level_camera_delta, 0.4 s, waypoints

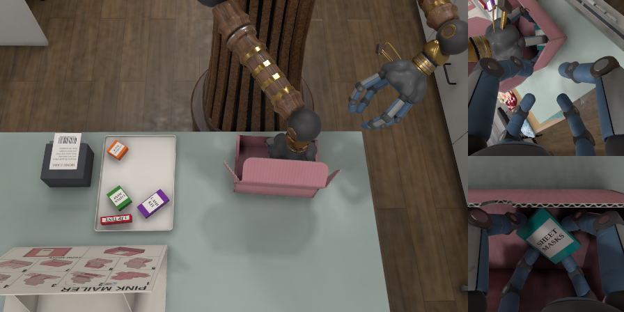R 199 1180 471, -1 100 0, 66 0 -75, 85, tips 0 -52 178, 45 0 178, 0 53 178, -28 0 178. L 392 1006 562, -59 71 -38, 5 50 87, 60, tips 0 40 179, 40 0 179, 0 -40 179, -40 0 179. Base. Camera 2040, 3 92 40, 100 -4 0

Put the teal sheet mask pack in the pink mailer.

R500500500500500500508t500495500i506500500m500506500r493500500 L500500500500500500501t500501500i501500500m499500500r500500501 B500500500
